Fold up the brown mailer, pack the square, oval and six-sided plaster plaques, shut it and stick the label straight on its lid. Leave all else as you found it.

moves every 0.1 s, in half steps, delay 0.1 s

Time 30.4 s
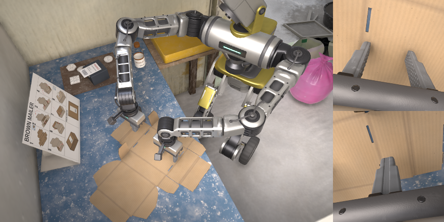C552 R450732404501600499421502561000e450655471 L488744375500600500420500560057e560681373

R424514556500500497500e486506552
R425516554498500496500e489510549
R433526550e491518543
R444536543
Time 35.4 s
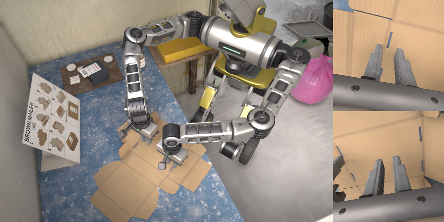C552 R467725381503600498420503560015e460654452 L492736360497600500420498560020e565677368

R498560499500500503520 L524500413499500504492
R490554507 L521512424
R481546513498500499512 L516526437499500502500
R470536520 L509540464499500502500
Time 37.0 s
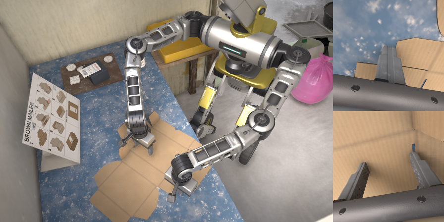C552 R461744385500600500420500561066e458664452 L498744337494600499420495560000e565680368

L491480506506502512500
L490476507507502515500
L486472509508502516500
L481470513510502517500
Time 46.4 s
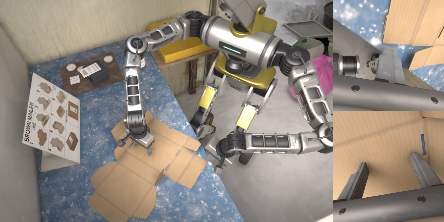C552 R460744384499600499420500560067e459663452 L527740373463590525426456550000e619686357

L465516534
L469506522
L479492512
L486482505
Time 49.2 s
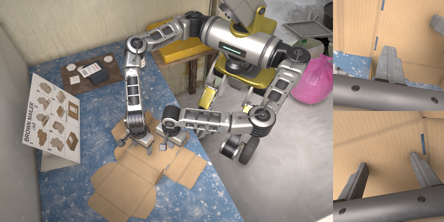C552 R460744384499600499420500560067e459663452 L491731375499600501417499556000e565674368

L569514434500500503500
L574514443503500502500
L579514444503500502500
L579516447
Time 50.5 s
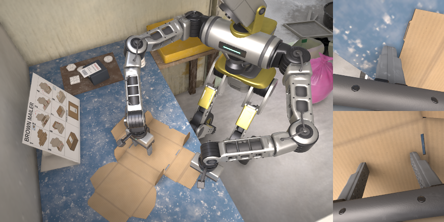C552 R460744384499600499420500560067e459663452 L522744351496600503417495556000e595680356

L487506508
L484506508
L485504507503500502500
L489500504507500510500
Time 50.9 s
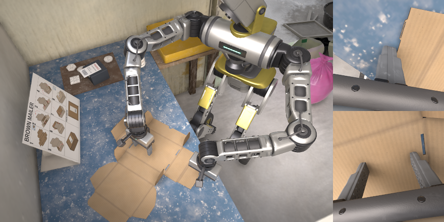C552 R460744384499600499420500560067e459663452 L521744352496600502417495556000e594680356

L493494502515500521500
L491486506522500531500
L488480506528500540500
L484478511532502548500
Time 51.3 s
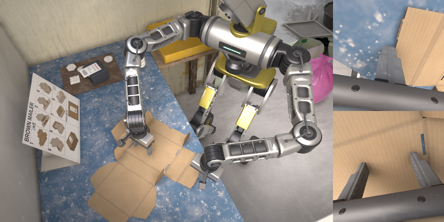C552 R460744384499600499420500560067e458663452 L520742352480597514419475554000e603683356

L479476515535498551500
L473478517542480541500
L467486521551466528500
L462496524546468519500
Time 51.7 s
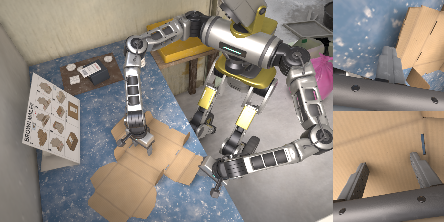C552 R460744384499600499420500560065e458663452 L518737354452581532429442539000e612688357

L459510525533478509500
L462528524519488501500
L469540522506496499500
L476504512486510502500
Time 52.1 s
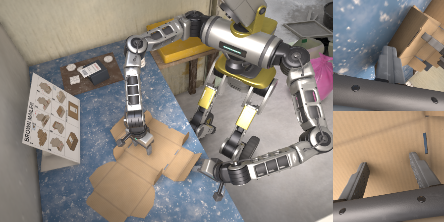C552 R460744384499600499421500561065e458663452 L512737358439567542430430511000e612693359

L475468514470524503500
L462450524462530494500
L455450531460530483500
L446460537466518475500
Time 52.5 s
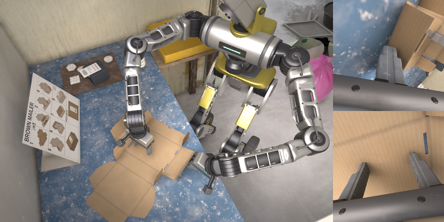C552 R460744384499600499421500561065e458663452 L507733361445575537432434533000e607689357

L440474541475506469500
L436490543481502471500
L435504544483502475500
L439522542488500479500
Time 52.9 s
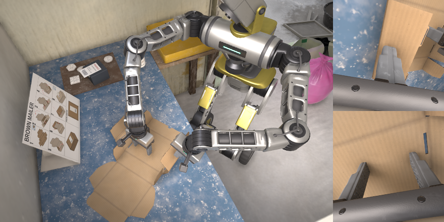C552 R460744384499600499420500561065e458663452 L494725369464590524425457551000e586679358

L447526535490500483500
L470488520494500488500
L491440506
L497406500
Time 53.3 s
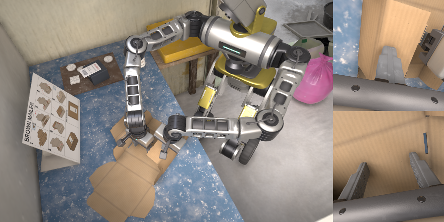C552 R460744384499600499420500561065e458663452 L484726376476596516421471554000e569675365

R509524502501494498505 L502408504501494498500
R513510499501462498500 L523454519501464488500
R511492498503426500507 L547504537504432478500e521480488
R504478495501410498500 L560526549507418473500e520488490
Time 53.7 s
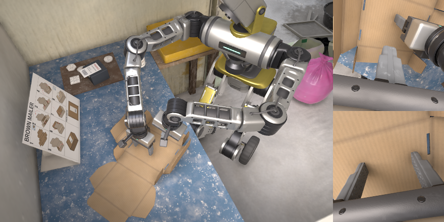C552 R461744384500600499414500551070e459663452 L486709378478596514414474544000e570666364

R498468489500408500504e502494501 L562528553507416473500
R486478485500410500500e506498492 L564528552506414472500
R474486478500410500504e511506486 L562524553506414472500
R469500477500408500500e513516482 L561528555507414470500
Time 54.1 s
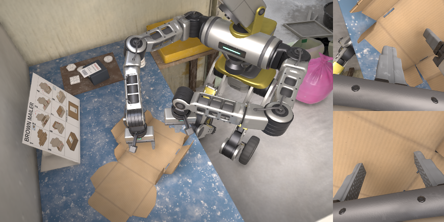C552 R460738382500600500401500486078e459662451 L500714390491599508402492483000e573663363

R467502478500410500503 L560528554507416470500
R471510481500420500500 L553534546506422475500
R476522485500434500500 L541544532504434478500
R484538488499460502500 L519558511502460487500
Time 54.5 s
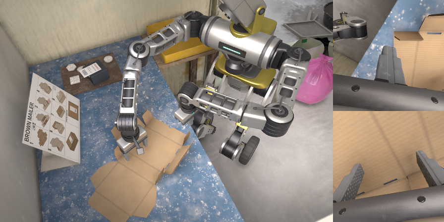C552 R453739378500600500430500428085e462667447 L512721401506599512431513429000e574664362

R490544493499486502500 L499564494
R497530498 L494544491
L495518496
L497504498
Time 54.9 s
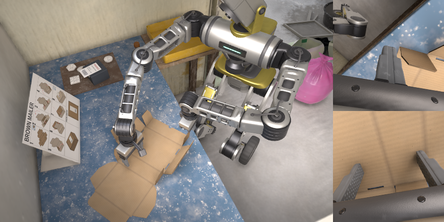C552 R451744376500600500444500417085e465671444 L515732402510599514445517418000e573670362

hold
hold
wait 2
L497500498
hold
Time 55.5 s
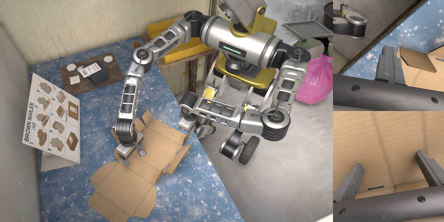C552 R451744376500600500444500417085e465671444 L514732402509599514445517418000e573671362

hold
hold
L498502503501498498500
L495502506501496498500
L488500493
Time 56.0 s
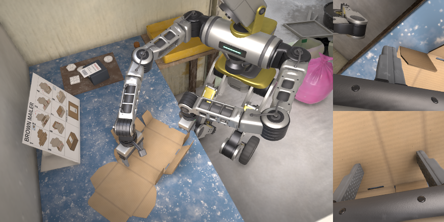C552 R451744376500600500444500417085e465671444 L514732402510598514446517418000e573671363

L481494476
L478482469500500500500
L478474466499500502500
L472476457491500506500
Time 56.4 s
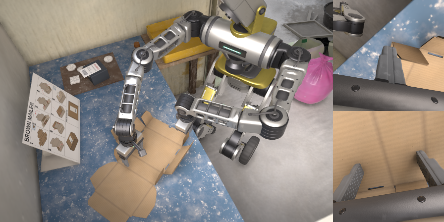C552 R451744376500600500444500417085e465671444 L511729398510598515446518418000e572670363

L467480451486500509500
L463490446486500509500
L463500443486498509500
L466516445486498509500
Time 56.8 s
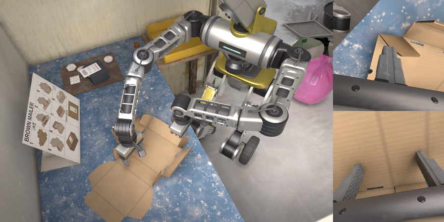C552 R451744376500600500443500418084e465672444 L503725387503600505446506416000e570666364

L472520454490500507515
L485488477
L493452502497500500527
L496452542
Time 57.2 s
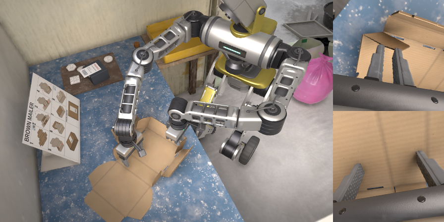C552 R451744376500600500443500418084e465671444 L499723381500600500446500416028e569665365

L497484575500500500516
L496516584
L491536573500500500514
L487562545
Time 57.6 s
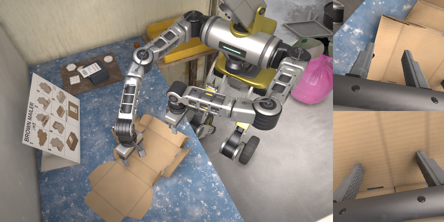C552 R451744376500600500443500418084e465672444 L498722399500600500446500416059e564663368

L484582515500500500506
L486592502
L491584498503500500485
L490540493
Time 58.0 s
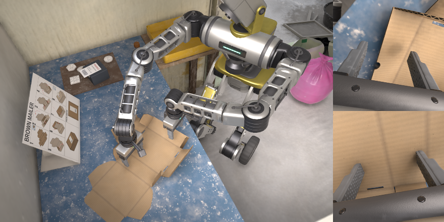C552 R451744376500600500443500418084e465671444 L496738401500600500446500416065e561670371

L487492483500500500466
L489466484
L488462479499500502487
L487468478
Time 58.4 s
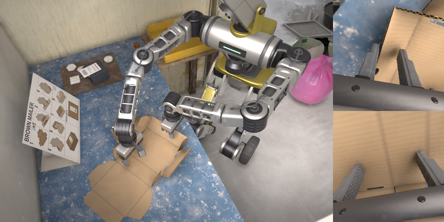C552 R451744376500600500443500418084e465672444 L494737399500600501445501416019e560672371

L483482473
L485506474
L487528478498498499497
L492548484
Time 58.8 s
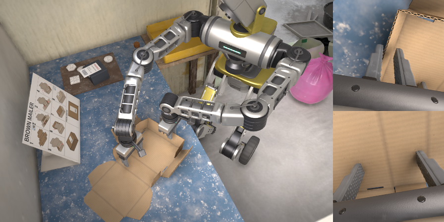C552 R451744376500600500443500417084e465672444 L492735395500600501445501416017e559670372

L496558492
L500554497499500502500
R502520504500498500503 L502540501499500502483
R498502503499498502500 L504526501
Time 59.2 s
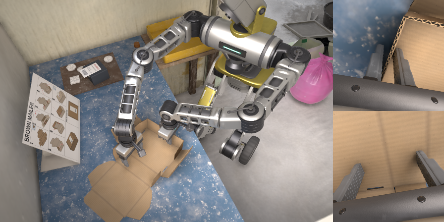C552 R451744376500600500444500417084e465672444 L490744393498600499445498416006e558675373

R486482502495500504500
R458464494481498513500e467466535
R441460486471496519500e464464543
R460476490479498512500e475480531
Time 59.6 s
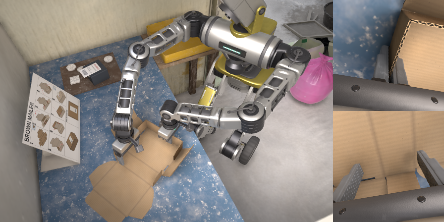C552 R445739375493599490446488417087e461668448 L490744394498600499444498417003e559675373

R486494495492500504500e492490514
Re500496500
hold
R495500504
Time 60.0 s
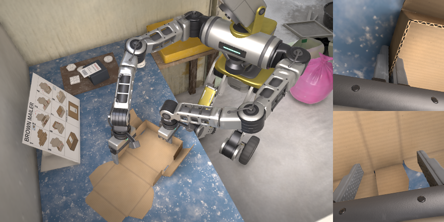C552 R442737374490598484446481418087e458665452 L490744394498600499444498417003e559675373

R475502517500506500500
R458502526500512500460
R470502520500510500460
R490502507500504500460
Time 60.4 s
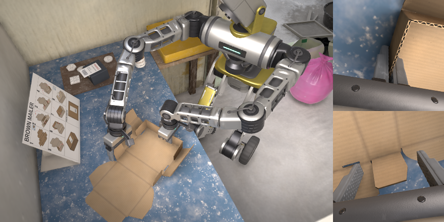C552 R436737378489598484442481421057e456665455 L490744394498600499444498417003e559675373

R498502499500500500488
R498504499499500502500
R500502503487500511500
R505496506476500519492
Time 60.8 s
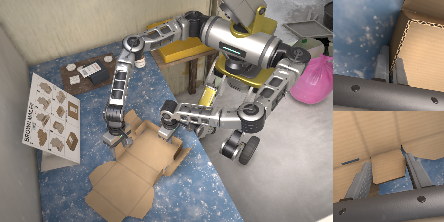C552 R436736379486597481442476422052e454664458 L490744394498600499444498417003e559675373

R510496510469500522500
R512498511468500523506
R517498515468500523500
R520498520474500518510
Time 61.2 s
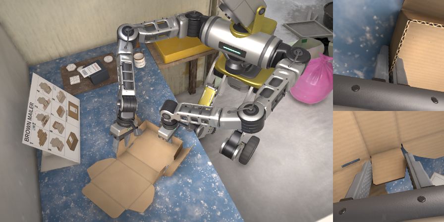C552 R438734381470587461448451430052e450660468 L490744394498600499444498417003e559675373

R527492530502498497508e496478519
R530484540532500477506
R534484548545500466500
R536490552550500462520
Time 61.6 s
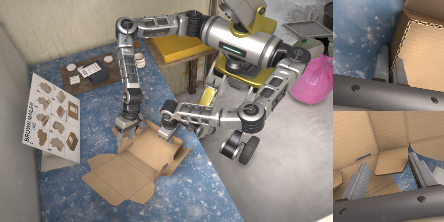C552 R444729388477593470444462426070e449654472 L491744394498600499444498417003e559675373

R538496550550498462500
R535498541546498464500
R523506527532498477500
hold
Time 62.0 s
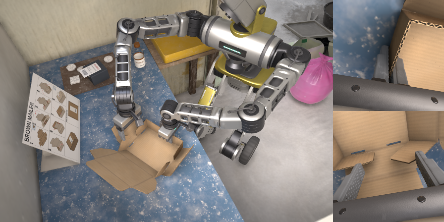C552 R449726396497600496440495420082e451654468 L491744394498600499444498417003e559675373

R504516505506500495500
R504516505
R504516505504500495477
R502516504498500486500
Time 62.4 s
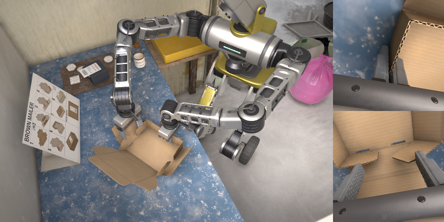C552 R450726396499600498440497420081e451654467 L491744394498600499444498417003e559675373

R501516506491502478500
R508518513492502484500e489508529
R516526522499500492500
R519530524
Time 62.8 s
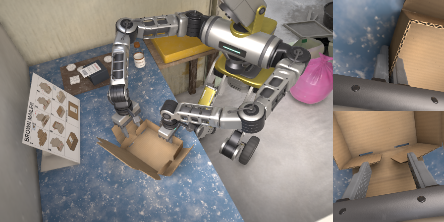C552 R451727398508599491439498421059e449656472 L491744394498600499444498417003e559675373

R519530521
R517528510
R513524499
R511524498
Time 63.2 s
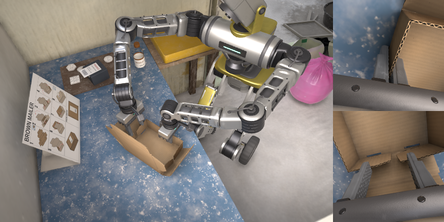C552 R454730401508599491439498421058e448656475 L491744394498600499444498417003e559675373

hold
hold
hold
L506526499502494497513
hold
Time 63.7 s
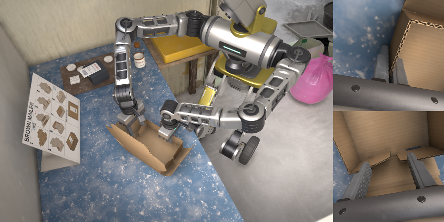C552 R455730400509599491439498421058e448657474 L491744394498600499444498417003e559675373

hold
hold
L502500494
L502456494
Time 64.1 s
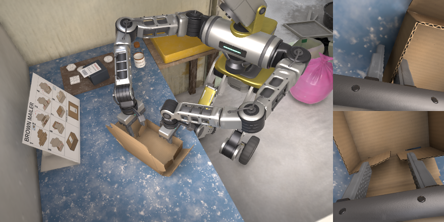C552 R455730400509599491439499420058e448657474 L491744395499600500445499417015e559675373

L498410496500504500500
L497390500499512502500
L503398490499528504496
L510410473499548512500
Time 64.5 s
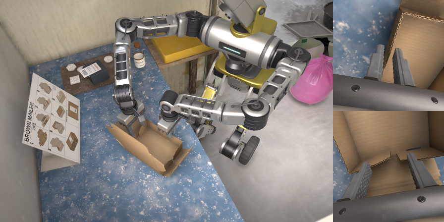C552 R455730400509599492439499420058e448657474 L491728394499600499442499419016e560667371

L522436449498560516500
L539470424498560516500
L548494408498558513496
L550502405498558513500
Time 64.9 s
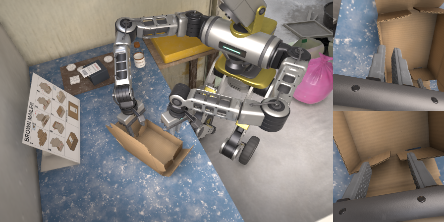C552 R455730400509599492439499420058e448657474 L496713384487599500415489448012e572661363

L549500407498558513500
L550500408498558513500
L544510413497562515494
L534528421497570518500
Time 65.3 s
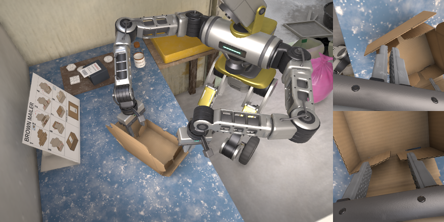C552 R455730400509599492439499420058e448657474 L508713363478597506403479489006e592664356

L511552448497572518500
L480578490495570516500
L452578524494558511500
L436554543494542505500
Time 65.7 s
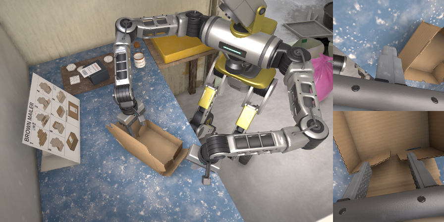C552 R455730400509599492439499420058e448657474 L510723353471594518414466538000e597673355

L439518542491526496515
L459488529486510485500
L469476522481502476540
L465480524475500467535
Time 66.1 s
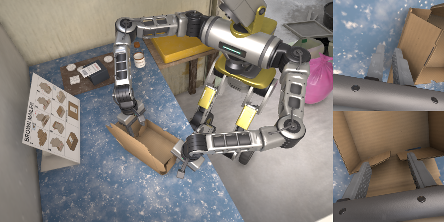C552 R455730400509599492439499420058e448657474 L498727361480597515423475559029e579672360

L461492529477500468517
L460504530483500480500
L460532528484500495500
L461564519475500514500
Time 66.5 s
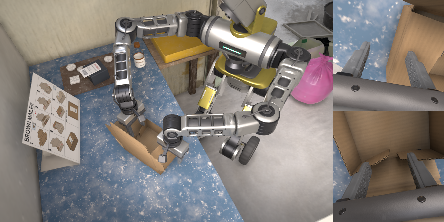C552 R455730400509599492439499420058e448657474 L492726366499600501421498561058e564668368

L474574508465498527491
R500522503 L492560497459498532500
L505540494458500534489
L509528494463502530500
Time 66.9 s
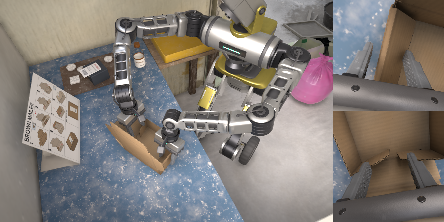C552 R455730400509599492439499420058e448657474 L486737368483596476420501560049e565672368

L509516494475500521487
L508506493488500509500
L509502492497500500490
L509502492
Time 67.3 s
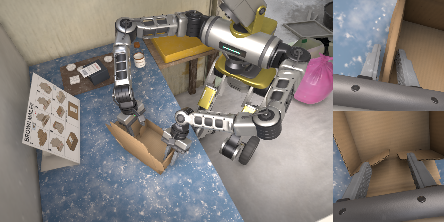C552 R455730400509599492440499420057e448657474 L488741367468585458420500561026e569672365

L506500492500500500484
hold
hold
hold
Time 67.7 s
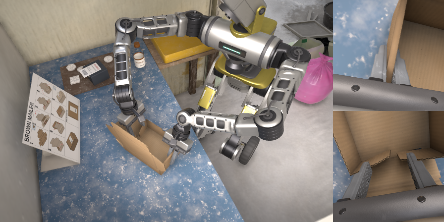C552 R455730400510599492439499420057e448657474 L489741367467585458421499561007e570672364

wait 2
R499522504503500500495 L496504492488498506505
L493508490479498515500
R499524504502500501500 L493512490473498520500
R500522503502500501496 L493516490474498518500
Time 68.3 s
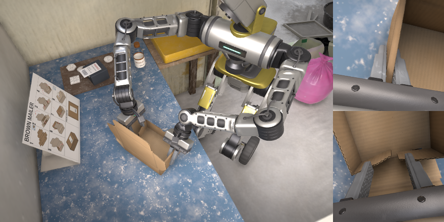C552 R455730400510599492439500421051e448657474 L488741366461578450421500561008e570673364

L492518491478498516500
R499520502 L492520491478498516500
L493522492482498514505
L495524494484498511500
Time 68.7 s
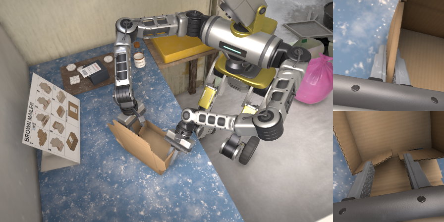C552 R455730400510599492439500421048e448657474 L488740365457571444421500561008e570674365

hold
hold
R499478502502510497495 L498528493480498500513
R498436503505526494482 L500528490475500494500
